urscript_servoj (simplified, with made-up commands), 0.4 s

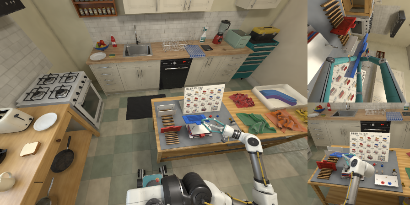R joints 128 124 -103 119 136 -63 -32, 422 -447 247, 68 68 -28, 43 -6 90, 3, tips 0 -13 198, 4 4 197, -3 4 198. Torso joints 335. Base. Camera 89 -20 993, 60 -6 -79, -11 -99 -1
servoj([2.2267, 2.1716, -1.7961, 2.0806, 2.3716, -1.0988, -0.5589])
rq_move(251)
set_thumb([0.000, -0.013, 0.198])
set_index([0.004, 0.004, 0.197])
set_middle([-0.003, 0.004, 0.198])
set_torso([0.335])
set_base([0.000, 0.000, 0.0000])

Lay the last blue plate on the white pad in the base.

servoj([2.4640, 2.3517, -1.9760, 1.8430, 2.4950, -1.2424, -1.0776])
rq_move(188)
set_thumb([0.000, 0.022, 0.183])
set_index([-0.021, -0.023, 0.179])
set_middle([0.023, -0.025, 0.178])
set_torso([0.333])
